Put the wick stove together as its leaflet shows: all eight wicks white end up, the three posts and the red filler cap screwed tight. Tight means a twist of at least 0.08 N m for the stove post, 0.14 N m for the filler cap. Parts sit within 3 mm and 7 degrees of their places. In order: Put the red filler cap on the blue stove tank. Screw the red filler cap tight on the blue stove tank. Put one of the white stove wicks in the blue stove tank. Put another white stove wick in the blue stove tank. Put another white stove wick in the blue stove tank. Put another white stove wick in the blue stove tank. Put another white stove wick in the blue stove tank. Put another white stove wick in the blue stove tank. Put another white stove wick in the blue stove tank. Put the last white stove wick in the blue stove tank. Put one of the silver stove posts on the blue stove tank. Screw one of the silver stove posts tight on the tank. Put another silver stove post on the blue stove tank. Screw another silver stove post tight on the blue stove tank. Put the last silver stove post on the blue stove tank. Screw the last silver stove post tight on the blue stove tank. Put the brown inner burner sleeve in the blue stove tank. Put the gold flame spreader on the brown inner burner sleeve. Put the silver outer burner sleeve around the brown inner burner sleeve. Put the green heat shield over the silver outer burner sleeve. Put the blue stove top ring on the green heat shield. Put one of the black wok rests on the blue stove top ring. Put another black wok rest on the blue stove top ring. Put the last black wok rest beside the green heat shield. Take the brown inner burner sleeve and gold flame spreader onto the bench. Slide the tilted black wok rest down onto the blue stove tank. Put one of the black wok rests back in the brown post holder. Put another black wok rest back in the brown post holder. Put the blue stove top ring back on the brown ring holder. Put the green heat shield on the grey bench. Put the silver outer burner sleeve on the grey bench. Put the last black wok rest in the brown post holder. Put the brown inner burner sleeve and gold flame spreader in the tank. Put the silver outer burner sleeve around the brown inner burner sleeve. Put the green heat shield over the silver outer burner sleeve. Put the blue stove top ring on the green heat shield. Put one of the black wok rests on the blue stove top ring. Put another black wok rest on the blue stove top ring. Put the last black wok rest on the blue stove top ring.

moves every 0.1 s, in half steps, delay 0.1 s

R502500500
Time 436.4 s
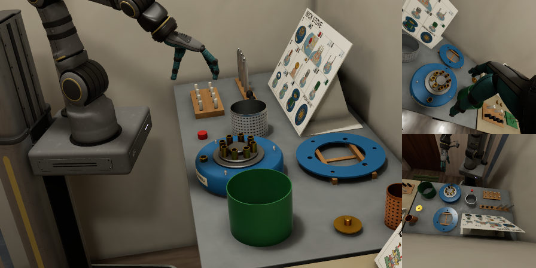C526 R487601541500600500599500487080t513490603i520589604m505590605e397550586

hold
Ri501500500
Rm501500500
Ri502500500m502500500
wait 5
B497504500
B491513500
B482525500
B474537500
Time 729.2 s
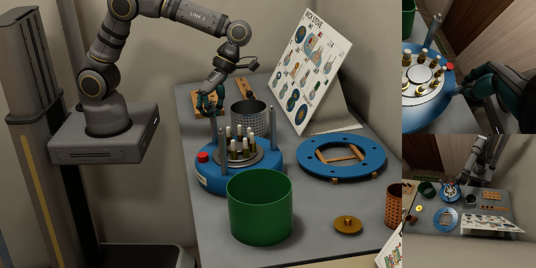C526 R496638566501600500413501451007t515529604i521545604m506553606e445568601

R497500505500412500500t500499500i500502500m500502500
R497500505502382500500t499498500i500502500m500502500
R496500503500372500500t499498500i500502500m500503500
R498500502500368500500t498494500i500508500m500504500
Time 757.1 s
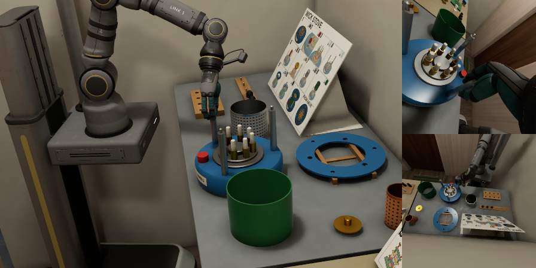C526 R495639566500600500475500403018t513523605i520554606m505555606e430561610

R500500500500368498500i500501500
R500500500500372498500
R500498500500378498500e427504472
R500496498500384498500
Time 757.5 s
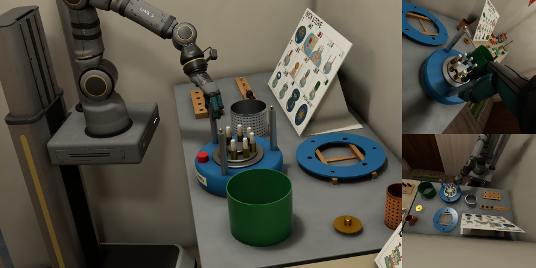C526 R495639567500600501552501415023t513522604i520558606m506557606e412558608

R502496498500390498500e446516421
R501496496500392498500
R502498498500384500500e445560344
R502504498502392500500t500505500i500494500m500495500
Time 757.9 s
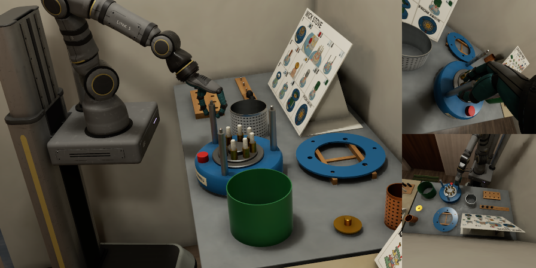C526 R495638566500600500594500467023t513521605i520557606m506557606e401561597

R500510498502426502500m500494500
R502508498500464502500t500505500i500493500m500494500
Rt500499500i500493500m500494500
Rt500499500i500493500m500498500
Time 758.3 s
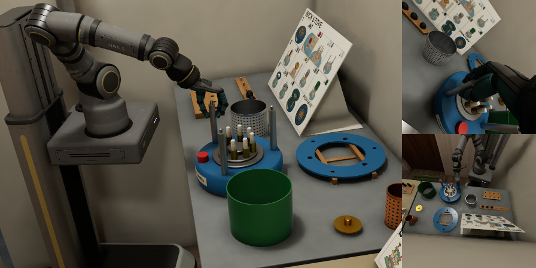C526 R495639566500600501599500516014t513525605i520552606m506552606e396571575

Rt500504499i499497499m500498499
R500500500t501513496i499496497m499495497
Rt502519494i498493496m499492496
R500498500500518500500t501515496i499494498m499493497
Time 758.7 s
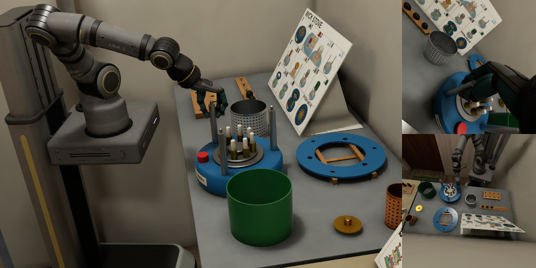C526 R495639566500600500598500518012t513525604i520549606m506550606e396571575

R502494500500558498500i499494498
R502496500500596500500t501513496e532426642
R502498500500614500500t501514495i498493497e549434657
R502502502500614500500t501516494i498492497m500492496
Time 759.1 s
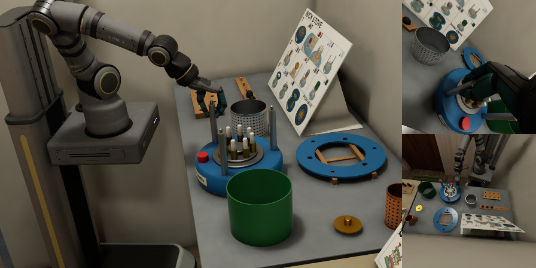C526 R495638566500600500599500489010t513527604i521549606m505550606e398565587

R502504500502610500500t502517494i498491497m500491496
R502502500502610500500t502518493m500491495
R502502500500614500500
R502502500498622500500
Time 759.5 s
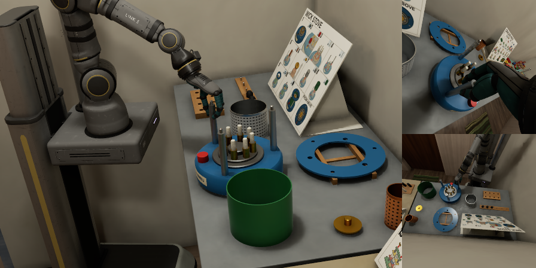C526 R495639566500600501570501429009t512527604i521549605m505550605e408559606

R502500500498628500500
R500500500500632500500
R500500500500632502500
R500500500500634502500
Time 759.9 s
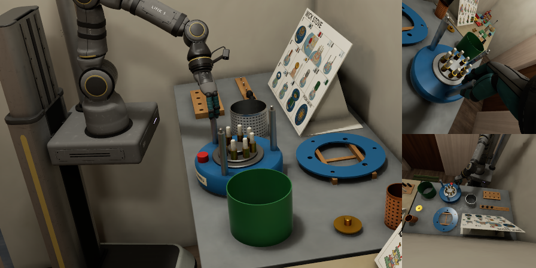C526 R495639566501600500503500400009t512527604i521548605m505550605e422559609

R500500500500632502500e614538508
R500500500500632502500
R500500502500608502500
R500500502500566502500t504518494i497491496
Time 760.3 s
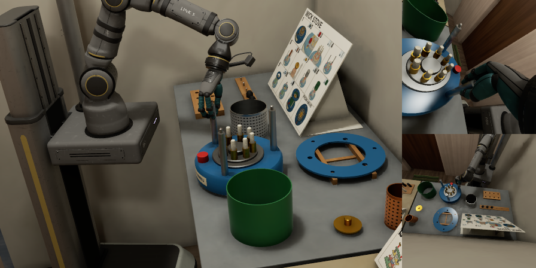C526 R495639566500600500430500429009t512527604i521548605m505550605e442565610

hold
hold
hold
R500500502502498500500t501509497i499495498m500495498
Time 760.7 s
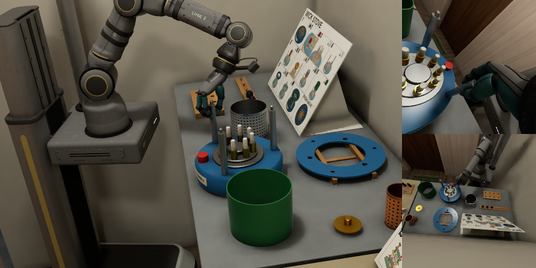C526 R495639566500600500412499452009t513527604i521549605m505550605e448569609

R500500502502490500500t499500500i500499500m500500501
R500500502502454498500t500499500i500501500m500501500
R500500502502412498500t500499500i500502500m500502500
R500496502500380500500t500498500i500502500m500502500
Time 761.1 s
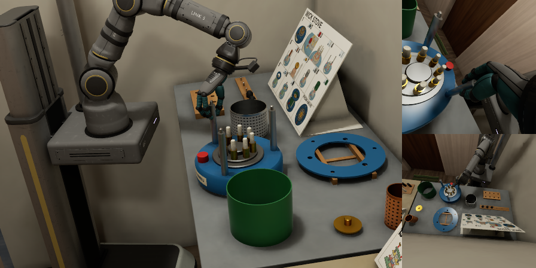C526 R495639566500600500416500446012t512526604i521550605m505551606e447568610

R500496500500370500500t500497500i500502500m500503500
R502496500500370500500t500495500i500506500m500505500
R500498500500370500500t500497500i499505500m500504500
R500498500500370498500
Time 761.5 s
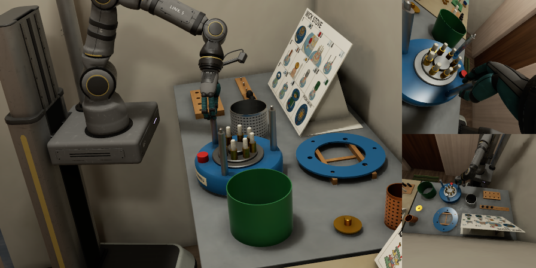C526 R495639566500600501476501403018t512523604i521553605m505555605e429561610

R500500500500370498500
R500500500502374498500
R500498500500378498500e427504472
R502496498500384498500
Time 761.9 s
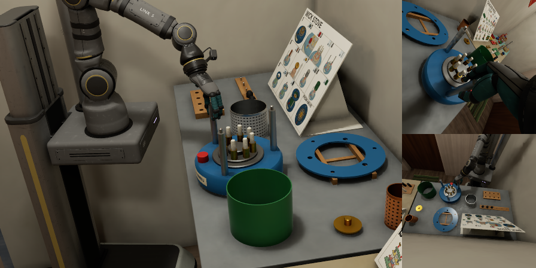C526 R495639567499600500553501415023t512521604i520557605m505557605e411558608

R501494496500390498500e445520417
R503494493502390498500
R501498496502382500500
R502506498502394500500t500505500i500495500m500495500
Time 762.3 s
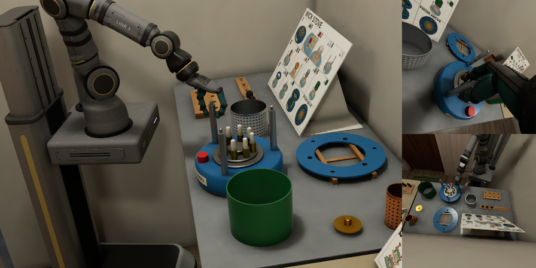C526 R495638567500600499595499468023t512521604i520557605m505557605e401561595

R502508498500430502500
R502506500500468500500i500494500m500495500
Rt500504500i500494500m500494500
Rt500499500i500494500m500495500
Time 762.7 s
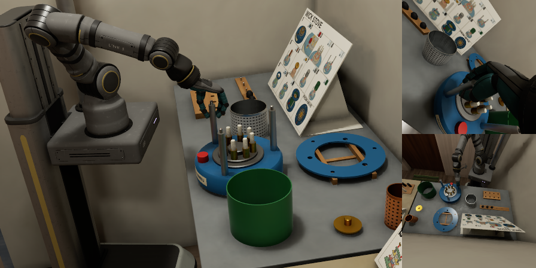C526 R495639566500600500599500517015t512525604i520552606m505553605e396572575

Ri500494500m500499500
Rt501507498i499497498m500497498
Rt502515496i498495498m500494497
R500498500500520502500t502519494i498494496m500492496
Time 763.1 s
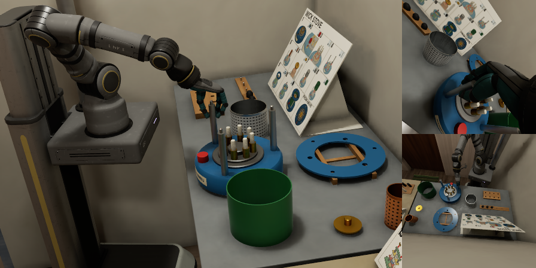C526 R495639566501600500598499517012t512524604i521548606m505550606e396572575

R500494500500562500500t501514496i499494498m500494497
R502494500500600500500i499493497
R502498500500614500500t502515495i498492497m500493496e555430663
R502504500500610502500t502517494i498491497m500492496
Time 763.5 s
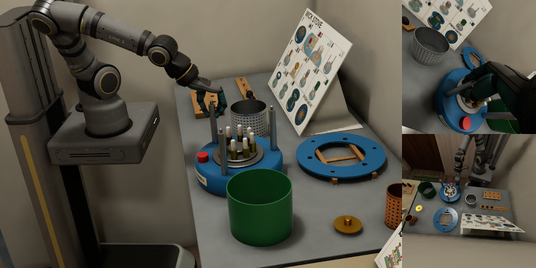C526 R495638566501600500599499487010t512526604i520549605m505550605e398564588

R500504500500606502500t503518494m499491496
R500504500500608502500i498491497m499491496
R500504500500614500500
R502502500500622500500
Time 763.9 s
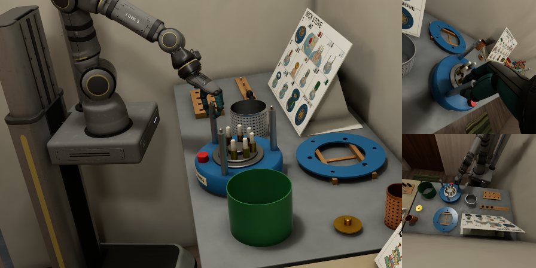C526 R495639566500600501570501429009t512527604i520549605m505550605e408558607

R502502500498628500500
R502502500498632502500
R500502500498632502500
R500502500500632502500
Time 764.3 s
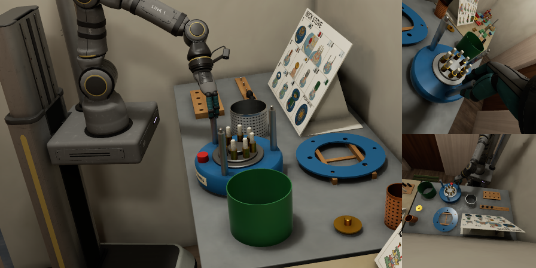C526 R495639566501600501502501400009t512527604i520549605m505550605e423559609

R500502500500632502500
R500502502500632502500
R500502502500608502500
R500502502500564502500t506517494m500490496
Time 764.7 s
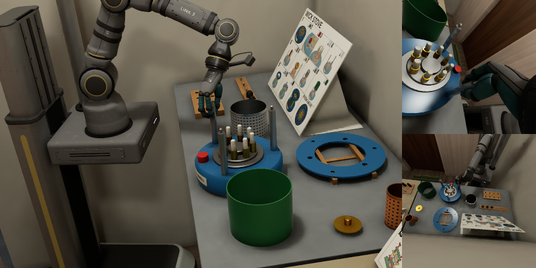C526 R495639566501600500429501429009t510527604i520548605m505551605e442565609

hold
Rt509517494
hold
Rt510517494m499489495
